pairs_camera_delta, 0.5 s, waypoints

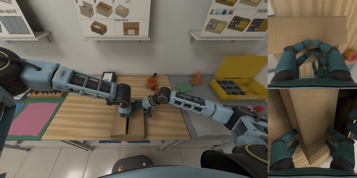R 36 139 613, -53 49 69, -83 -45 -32, 80, tips 18 -48 131, 19 48 131, -19 48 131, -19 -48 131. L -43 129 541, 1 49 87, 7 -87 49, 6, tips 19 10 132, 19 -12 132, -19 -10 131, -19 11 131. Base. Head -9 49. Camera 645, 0 -66 -75

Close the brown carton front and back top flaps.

R: position x=-1 y=+1 z=+1 rotation rx=-0.1 ry=+0.1 rz=+0.3 grip=-15 thumb thumb_x=+0 thumb_y=+8 thumb_z=+0 index index_x=+0 index_y=-5 index_z=+0 middle middle_x=+0 middle_y=-3 middle_z=+0 ring ring_x=+0 ring_y=+0 ring_z=+0 | L: position x=+5 y=+15 z=+1 rotation rx=+0.0 ry=+0.2 rz=-0.3 grip=+2 thumb thumb_x=+0 thumb_y=+0 thumb_z=+0 index index_x=+0 index_y=-3 index_z=+1 middle middle_x=+0 middle_y=+0 middle_z=+0 ring ring_x=+0 ring_y=+0 ring_z=+0 | base forward=+0 left=+0 turn_left=+0.0
